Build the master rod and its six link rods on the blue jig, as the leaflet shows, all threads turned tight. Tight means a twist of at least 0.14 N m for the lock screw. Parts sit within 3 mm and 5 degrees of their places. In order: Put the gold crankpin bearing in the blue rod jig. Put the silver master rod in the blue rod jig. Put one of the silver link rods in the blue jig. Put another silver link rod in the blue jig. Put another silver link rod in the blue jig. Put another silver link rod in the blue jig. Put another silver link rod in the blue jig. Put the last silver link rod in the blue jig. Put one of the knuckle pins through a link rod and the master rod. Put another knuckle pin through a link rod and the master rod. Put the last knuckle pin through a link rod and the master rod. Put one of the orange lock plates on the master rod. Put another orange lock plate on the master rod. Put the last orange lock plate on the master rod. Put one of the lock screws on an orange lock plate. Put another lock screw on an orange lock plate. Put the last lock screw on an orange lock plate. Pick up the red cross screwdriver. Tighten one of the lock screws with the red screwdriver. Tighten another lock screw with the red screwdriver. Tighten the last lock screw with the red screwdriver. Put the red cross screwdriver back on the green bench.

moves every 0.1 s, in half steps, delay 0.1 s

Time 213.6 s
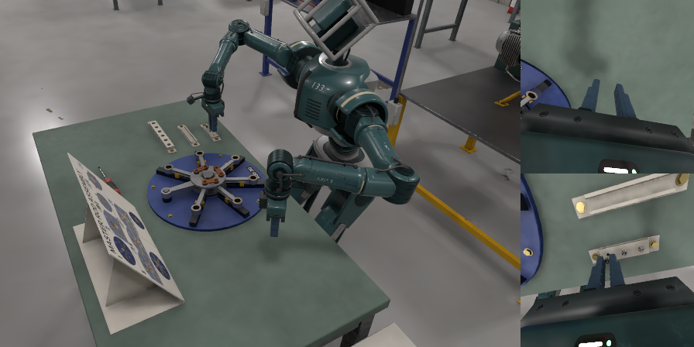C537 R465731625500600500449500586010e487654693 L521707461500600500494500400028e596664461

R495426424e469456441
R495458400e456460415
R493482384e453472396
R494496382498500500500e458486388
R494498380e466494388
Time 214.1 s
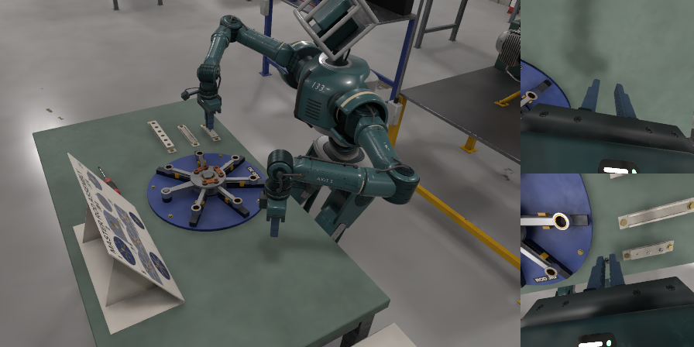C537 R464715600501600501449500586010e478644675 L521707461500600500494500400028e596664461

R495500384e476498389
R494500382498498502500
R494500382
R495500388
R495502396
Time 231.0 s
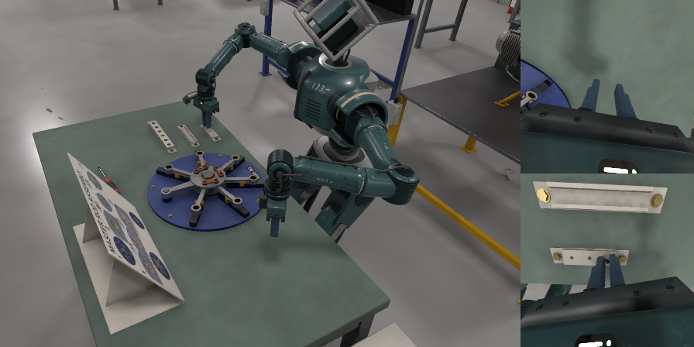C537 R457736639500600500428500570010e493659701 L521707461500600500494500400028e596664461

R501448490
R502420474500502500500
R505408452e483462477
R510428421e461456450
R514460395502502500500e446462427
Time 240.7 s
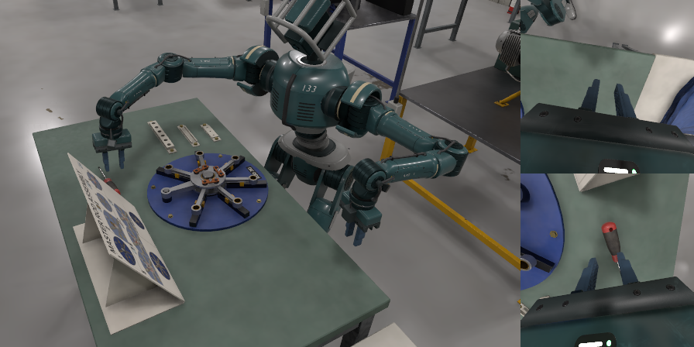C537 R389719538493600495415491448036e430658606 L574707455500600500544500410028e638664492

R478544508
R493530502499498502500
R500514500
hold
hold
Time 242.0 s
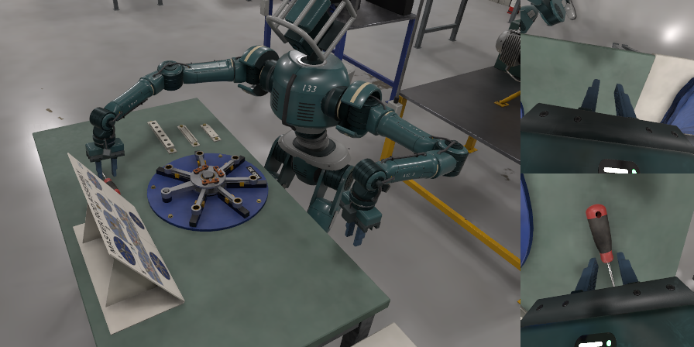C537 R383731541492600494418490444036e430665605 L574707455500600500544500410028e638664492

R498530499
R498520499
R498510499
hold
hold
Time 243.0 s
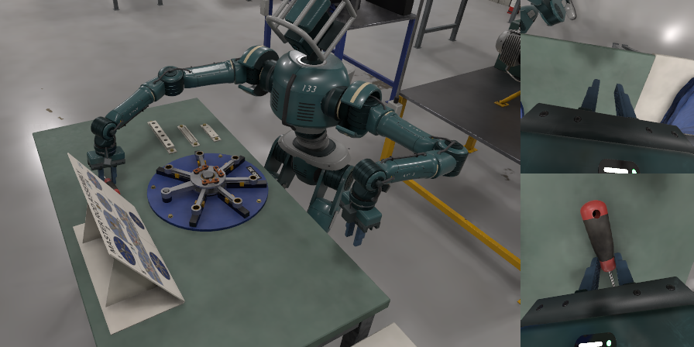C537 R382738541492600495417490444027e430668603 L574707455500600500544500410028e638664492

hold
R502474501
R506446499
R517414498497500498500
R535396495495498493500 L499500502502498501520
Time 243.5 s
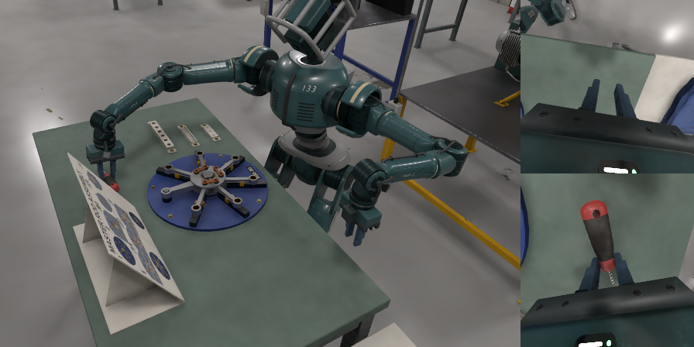C537 R383730541492599494417490445027e430665605 L574707455500600500544500410028e638664492

R563402491490498487500e494448543 L487494510505490504500
R592420487483496479500 L473486522511480506500
R611440483480494477500 L449474541521462512500
R619454482480494477500 L430464556529444518500
R626466480480494477500 L419458563533440516500
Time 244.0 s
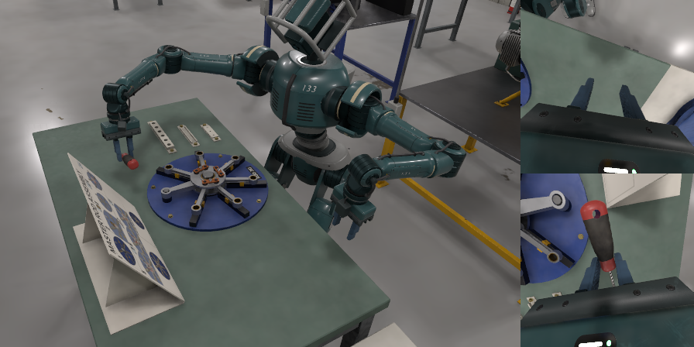C537 R405708538507598481418494443027e428654617 L565703461491599511562514423048e635664491

R629472480480494477500 L414456567535442510500
R629476480481494479500 L410454571538442507500
R627476481482494481500e499498520 L410454571540440504500e465488483
R630476481482494481500e500496513 L411454570541440500500e462486483
R629476480482494483500e500498503 L411456570542440495500e458486482
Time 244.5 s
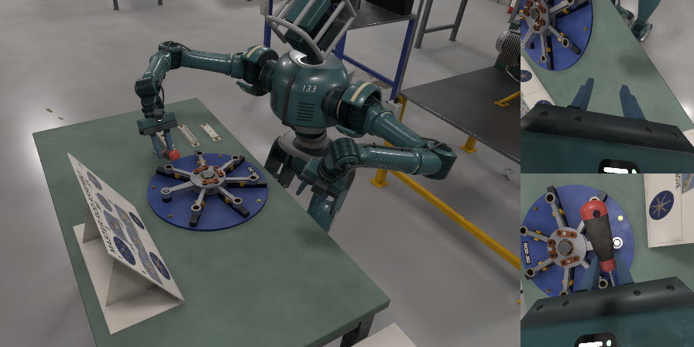C537 R440700533526590466421499439027e427655627 L541690480471590534590538477048e627662485

R627478478484494485500e499502494 L408456570543442494500
R625478482486494486500e501494486 L412454568543446491500
R623478480487494487500 L412454568543448488500
R613476483490496490500 L415456565540452486500
R595480486491496493500 L423460559537458486500
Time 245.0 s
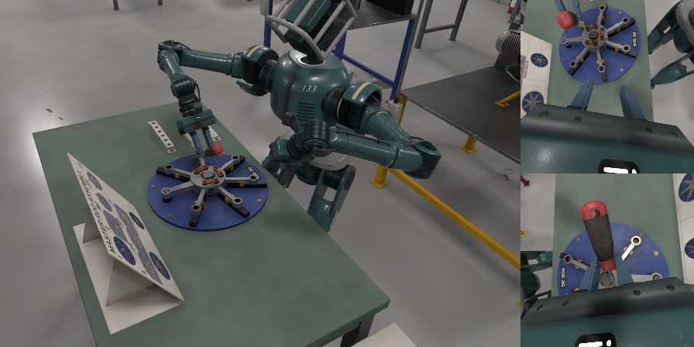C537 R474694528538581456424500435027e427653624 L517678499457576548589526538048e613658481

R576486489492496494500 L433466552531466486500
R550490491494498495500 L449474541524472489500
R529494495 L461482530520478491500
R514498498498500499500 L475488519513484493500
L487494510509490495500
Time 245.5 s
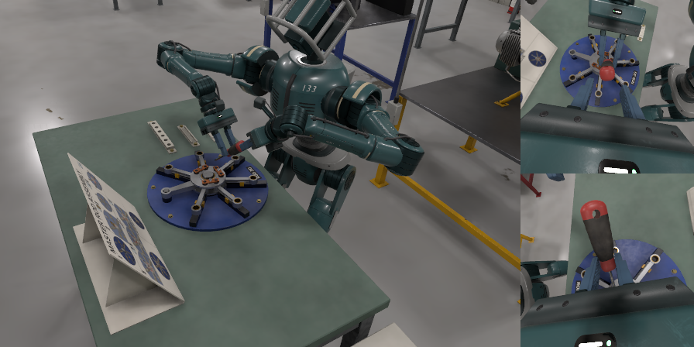C537 R489691526542577453425500433027e428651618 L502670511452569554576503564048e601655478

L493498505
hold
hold
hold
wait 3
L496514512e497496500
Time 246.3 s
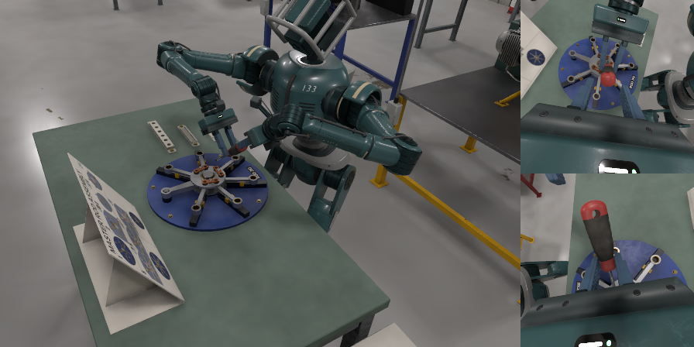C537 R489691526542577453425500433027e428651617 L500670512451568555574500567048e599654478

L486530524500502497500
L478540531
L474544533
L473542534
L474540533
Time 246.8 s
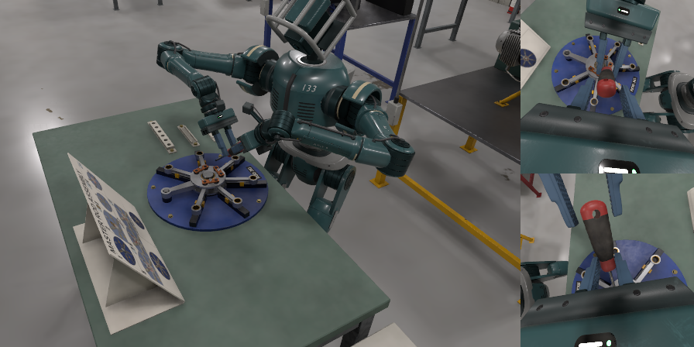C537 R489691526542577453425500433027e428651617 L495679519453569555575499566048e595655478

L480530525
L486520517
L492510507
hold
L500500500
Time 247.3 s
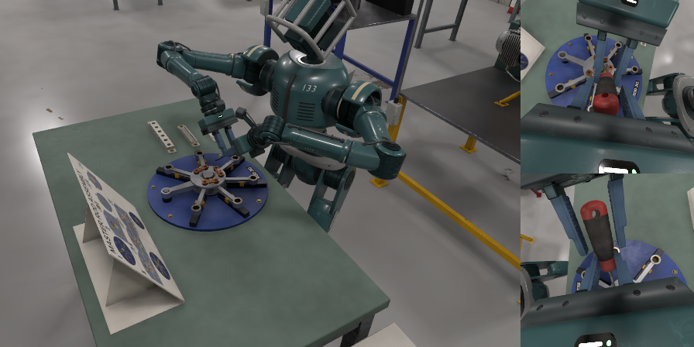C537 R489691526542577453425500433027e428651617 L491685523452569555575499566048e590657478

L502498501502500501460
L500498500500500500460
L500500500500500500460
L502500501500500500466
L502500501
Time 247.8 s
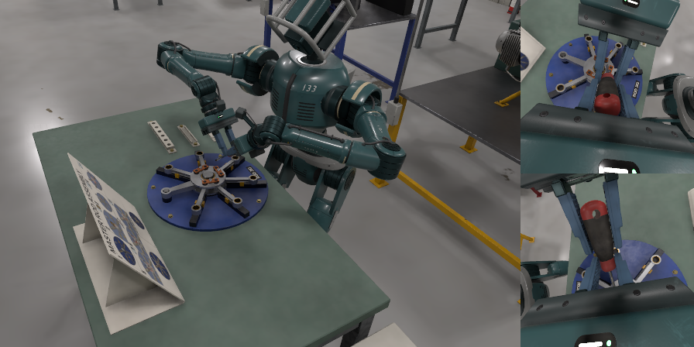C537 R489691526543577453426500433027e428651617 L491685523452568555575499566034e590658478

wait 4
R500500500500500500515
R499498502
R493484509
R485470519
R480460525
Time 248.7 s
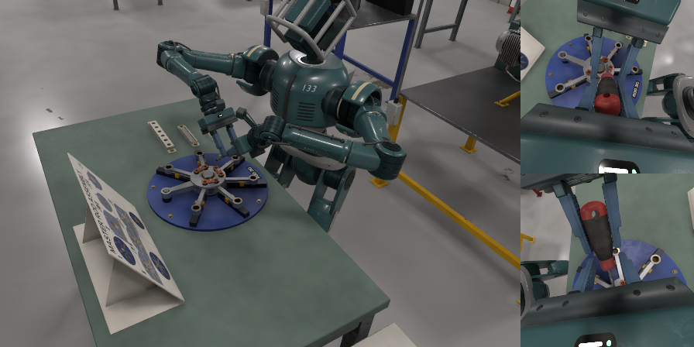C537 R489690527543577453426500433042e428651618 L491685524452569555575499566033e590658478

R479458527
R482468519
R488482511
R495492506
hold
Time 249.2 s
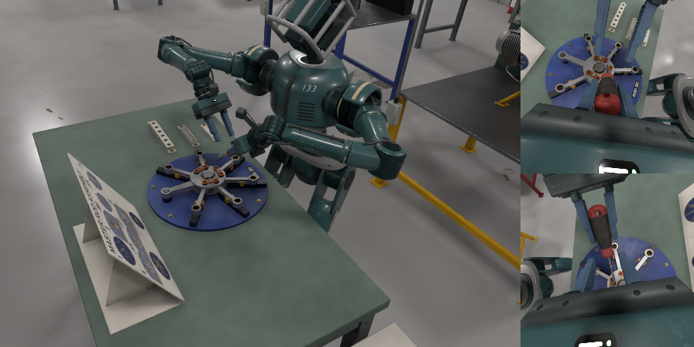C537 R484681532542577453426500433042e428649626 L491685524452569555575499566033e590658478

R500500500
hold
hold
R482506513502500501500
R459514532505500504500
R433524552509500507500e500514558
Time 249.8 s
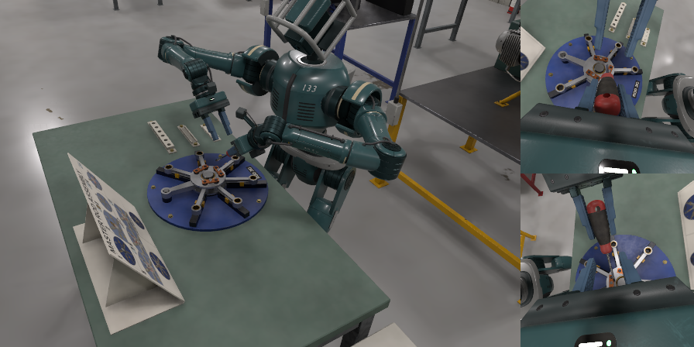C537 R481681535542578453426500433042e428650627 L491685523452569555575499566033e590658478

R414532567513500510500e504514572 L499498502
R404534572514500511500 L491496505491504498500
R403534574513500513500 L478490511481508492500
R402536575514500514500 L459482523465512483500e410430523
R402536575519500515500 L443476536452516474500e377406545
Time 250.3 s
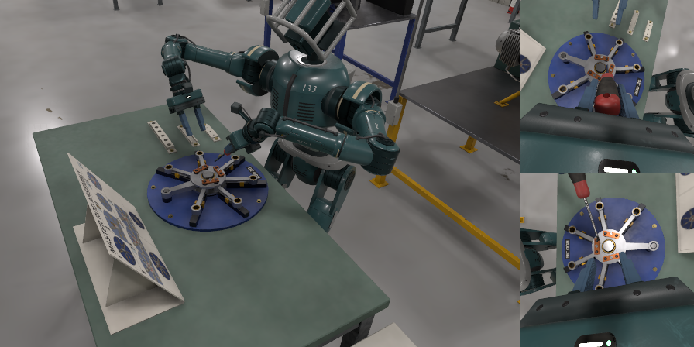C537 R457690553533586462426500433042e429655646 L488684525458576550578502563033e585654478

R402534575520500516500 L437478544448518469500e360406570
R401534577521500519500 L437482544451516469500e361420591
R402536575522500520500 L445490540457512471500e383444596
R403536574524500521500 L455498538464510474500e400466594
R407534572524500521500 L464506530473510479500e422482581
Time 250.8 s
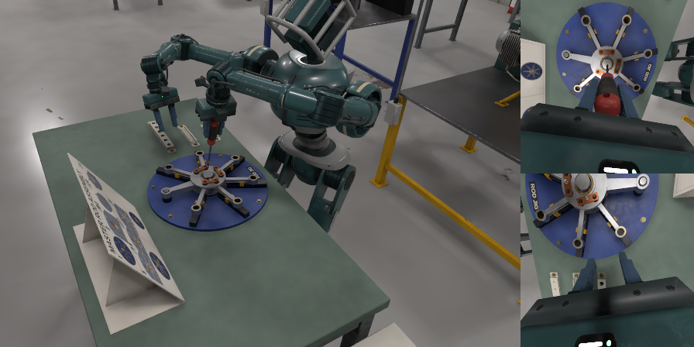C537 R429700574518596480426500433042e432659657 L472679537489598514587503549033e550633498

R414530567522500520500 L471510523480508484500
R429526554519500518500 L482510516485504490500
R445520540516500515500 L490508510491502495500
R462512526511500512500
R478506515507500508500
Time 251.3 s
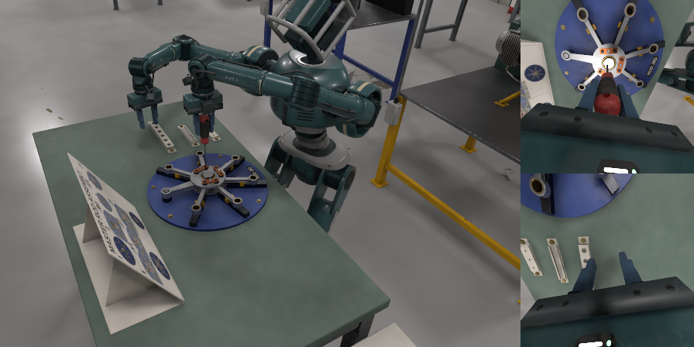C537 R410707589503600497426500433042e433660660 L466681542501600500589500545033e536631514

R491502508505500504500
hold
hold
hold
hold
L514502508
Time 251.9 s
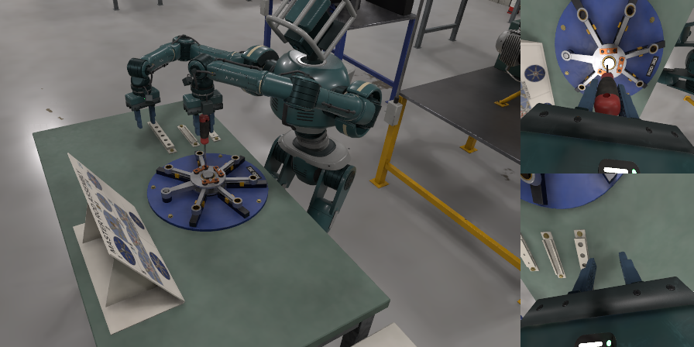C537 R408707590500600500426500433042e433660660 L466681542500600500589500545033e536631514

L528504517
L538504520501500498500
L539504521
L532504518
L521502512
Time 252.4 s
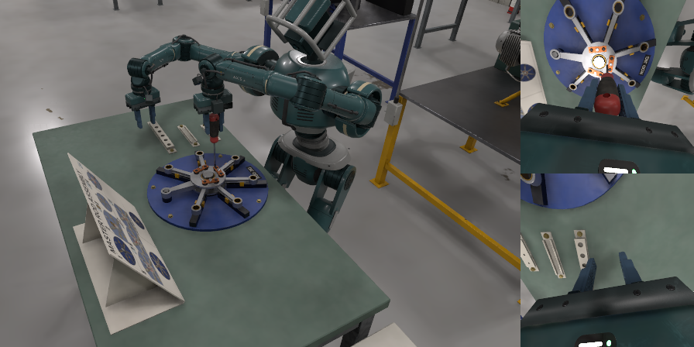C537 R408707590500600500426500433042e433660660 L474683546501600500590499545033e539629510

L511500506
hold
hold
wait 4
L500506500
L500512500499500502500
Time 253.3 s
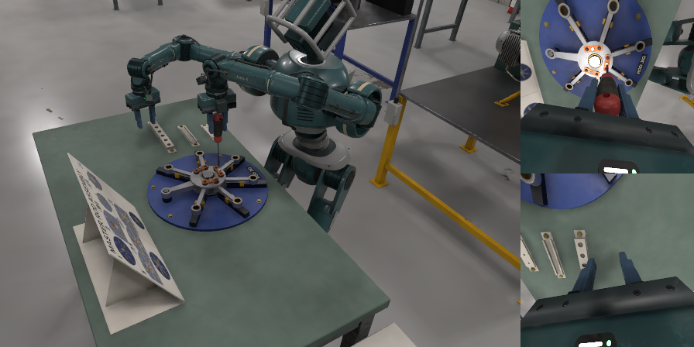C537 R408707590500600500426500433042e433660660 L476683547501600500590499545033e541629509

L500514500
L498514499
hold
L500504500
hold
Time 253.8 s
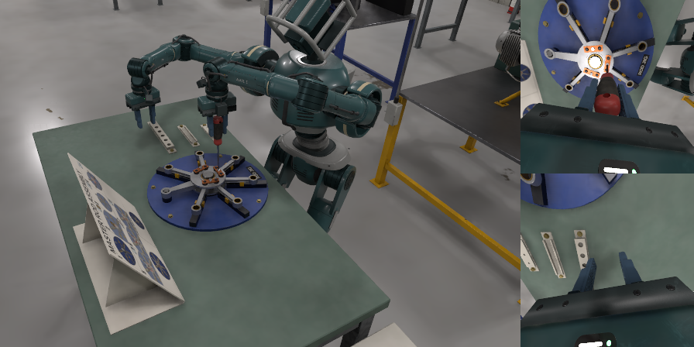C537 R408707590500600500426500433042e433660660 L476685547500600500589500545033e541629509

hold
L499506502500548500500e497508498
R498500499 L497508500500598500500
L497510500501618498500
L497510500501618498500e493528489
L499510502500618500500e495524491
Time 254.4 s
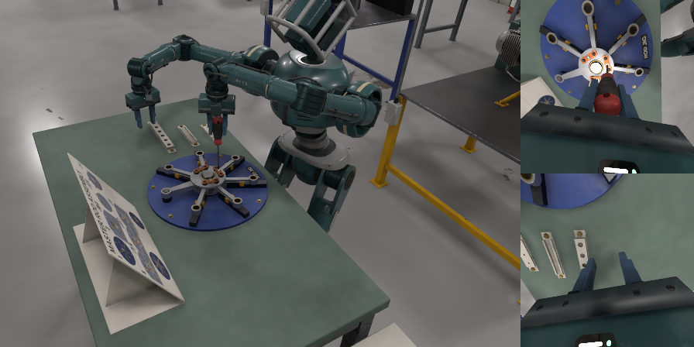C537 R408707590500600500426500433042e433660660 L476685547501600499599499488033e539633507

L499510502500618500500e496526489
L499508502501620498500e495528491
L499508502503620500500e497524490
L499508502503618500500
L499508502502620501500
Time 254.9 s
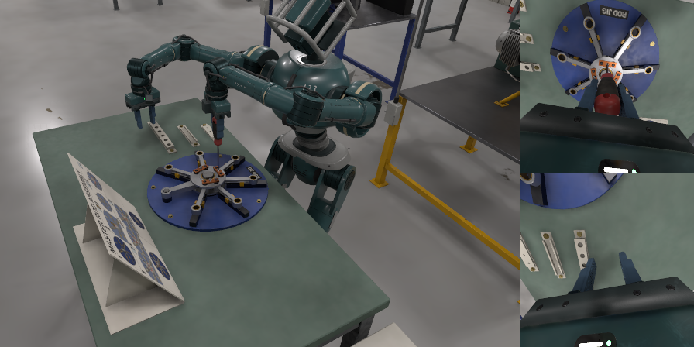C537 R408707590500600500426500433042e433660660 L476686547500600499534499406033e538638506

L500508503502622501500
L499508502501618498500e497522495
L499508502501618498500e498518496
L500508503503620500500e501518493
L502508501503620500500
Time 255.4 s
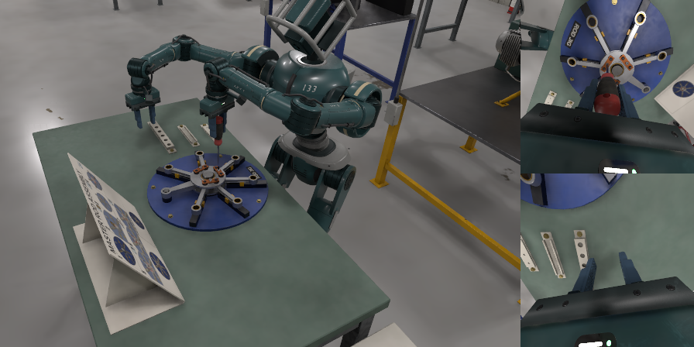C537 R408707590500600500426500433042e433660660 L476686547500600499431499428033e537644505

L499508502503620500500
L499508502501618498500
L499508502501618498500e497518498
L500508500503620500500e502498497
L500508500503618500500e505492497
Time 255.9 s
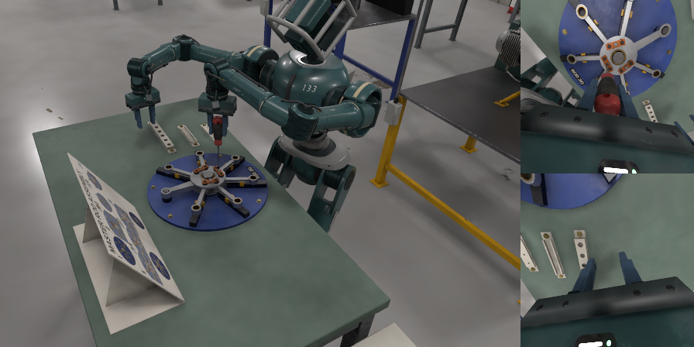C537 R408707590500600500426500433042e433660660 L476686547500600499405501530033e535648504

L500508500503618500500e504504495
L499508502501620498500e500512497
L499508502501620498500e497518498
L499508502503610500500e497518498
L499508502503570500500
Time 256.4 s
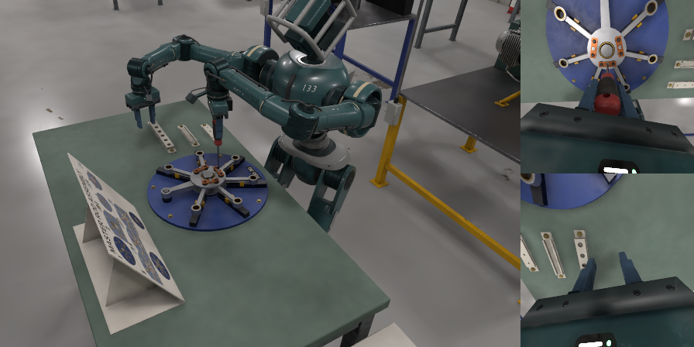C537 R408707590500600500426500433042e433660660 L476686547500600499485501599033e536648504

L499508502503526500500
hold
hold
L500498500503492500500
L501490498502476501500e510476497
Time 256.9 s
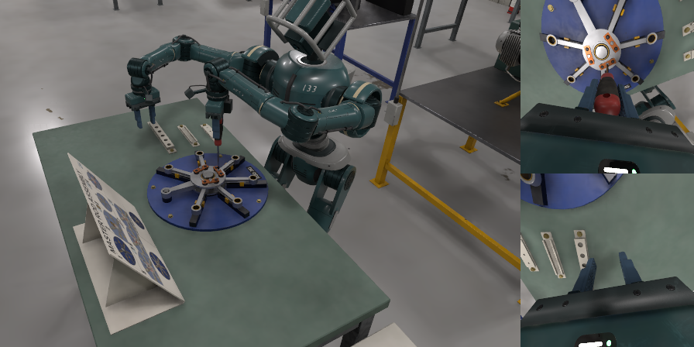C537 R408707590500600500426500433042e433660660 L476686547500600499515501599033e535649504

L501488498502440501500e513462500
L503492500502404501500e510470500
L502498501500388500500e507480501
L502500501500386500500
L502500501500384500500e506482502
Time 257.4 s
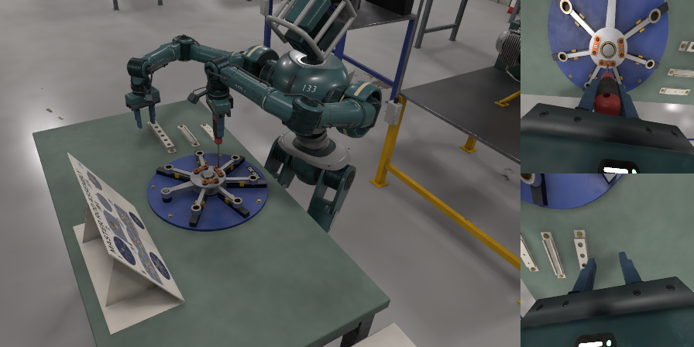C537 R408707590500600500426500433042e433660660 L477684547500600500452500588033e538642504

L502500501500384500500
L502498501500384500500e506478505
L502500501500384500500
L499498502500384500500e508476506
L499500502500384500500
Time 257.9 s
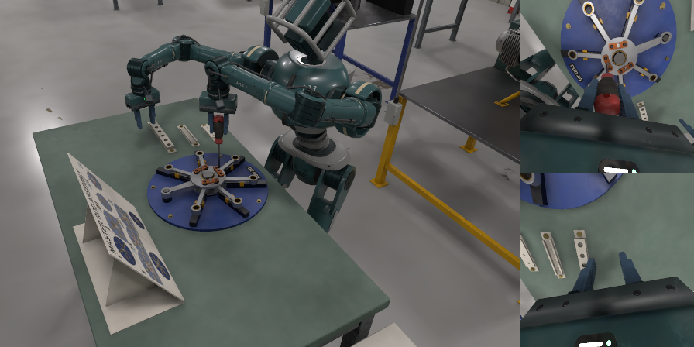C537 R408707590500600500426500433042e433660660 L477684547500600500400500498033e539637505

L499500502502384501500
L499500502502384501500
L499498502500384500500
L499500502500384500500
L497500500500384500500e507472513
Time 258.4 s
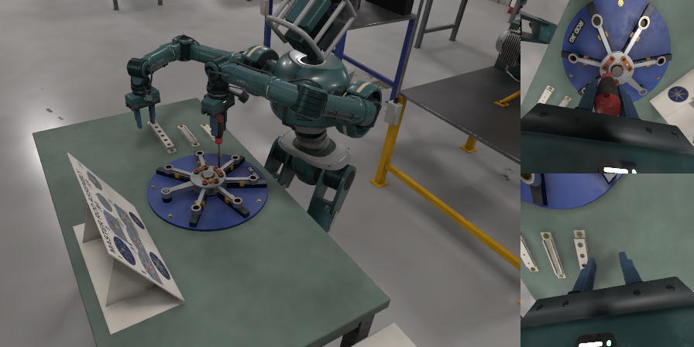C537 R408707590500600500426500433042e433660660 L477684548500600500456500410033e540632507

L498500499500384500500
L498498499500382500500
L498498499500382500500e508470516
L498498499500384500500
L498500499499386502500e509470520
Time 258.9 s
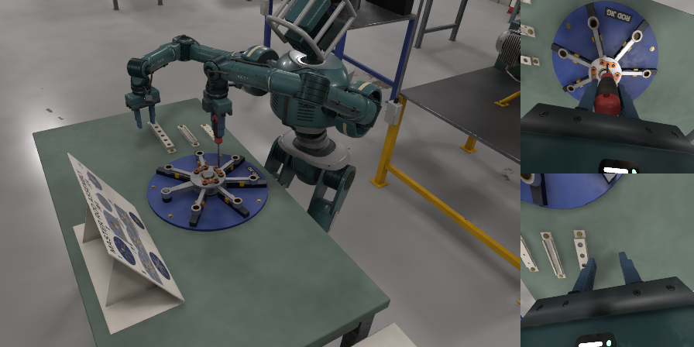C537 R408707590500600500426500433042e433660660 L476684548500600500561500421033e542625511

L500504497500384503500
L500506497502392501500e507474521
L501510498500432500500
L500512500500484500500
L499510502500546500500
